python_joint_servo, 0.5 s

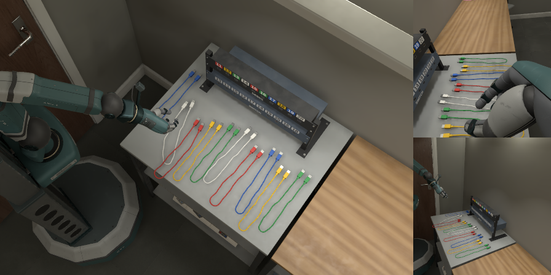R joints 42 -10 127 17 70, 443 -292 1105, 70 14 -71, -3 -98 -22, 11, tips 15 28 124, 15 65 126, 6 44 74. Torso joints 573. Base. Camera 111 -866 2480, 25 29 -92, 75 -67 -1
arm.servo_j([0.729, -0.173, 2.222, 0.290, 1.215])
arm.gripper.move(0.011)
arm.move_thumb(0.015, 0.028, 0.124)
arm.move_index(0.015, 0.065, 0.126)
arm.move_middle(0.006, 0.044, 0.074)
torso.move(0.573)
base.move(0.000, 0.000, 0.000)

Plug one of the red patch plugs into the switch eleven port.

arm.servo_j([0.669, 0.117, 2.376, -0.296, 1.217])
arm.gripper.move(0.012)
arm.move_index(0.015, 0.066, 0.126)
